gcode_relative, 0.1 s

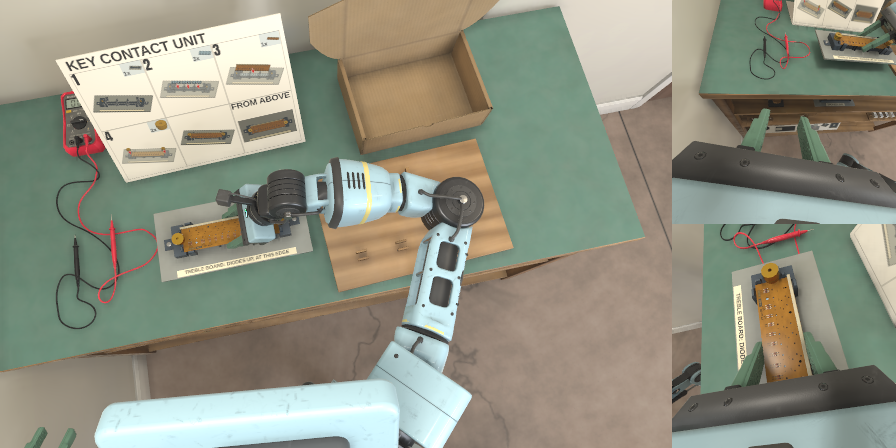R 535 -310 70, 44 46 -77, 73 -68 0, 53. L 535 159 154, 41 -65 -64, -85 -53 0, 40. Base. Camera 230 -237 1049, 13 -21 -97, -82 -57 1

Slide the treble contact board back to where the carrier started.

T1 G91 G1 X0.0 Y0.0 Z0.0 A0.0 B0.0 C0.0 S42.9
